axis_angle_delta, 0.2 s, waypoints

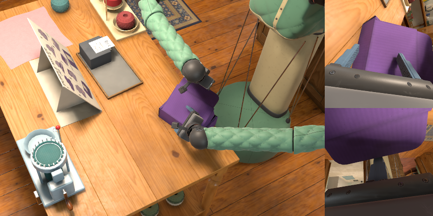R 592 75 185, -53 -12 -84, 21 -98 1, 0. L 739 117 92, -28 -80 -54, -76 -16 63, 91. Base. Camera 1531 851 1641, -40 -43 -81, -79 61 6

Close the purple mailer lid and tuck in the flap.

right position: 0.5 0.2 0.2; rotation: -0.20 0.95 0.24 2.1; gripper: 0.0
left position: 0.0 0.0 0.0; rotation: 0.18 -0.98 -0.01 0.1; gripper: 9.1
base: 0.0 0.0 0.0
